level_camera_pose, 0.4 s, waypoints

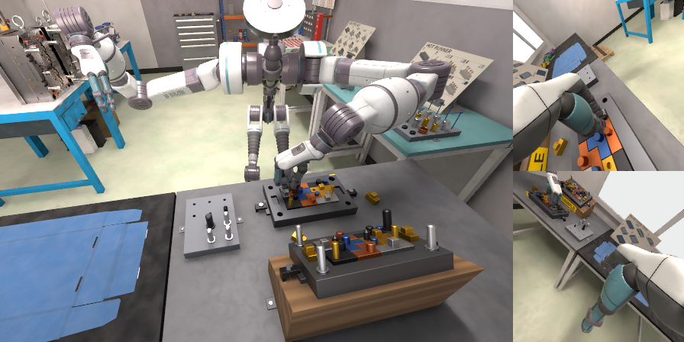R -528 323 792, 0 100 -1, 43 0 -90, 119, tips 21 -14 152, 30 130 154, 6 130 155. L 96 509 538, -1 100 0, 99 1 13, 0, tips 21 -41 153, 25 -69 156, 9 -54 92. Base. Camera 573, -1 64 77, 100 1 0
R368581448500600499543500410119t500500500i500500500m500500500 L524627385499600500599501513000t500500500i500500500m500500500 B500500500

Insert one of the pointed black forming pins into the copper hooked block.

R368581448500600500544500410119 L524628384499600500599501513000t500495499i500501498m500501495
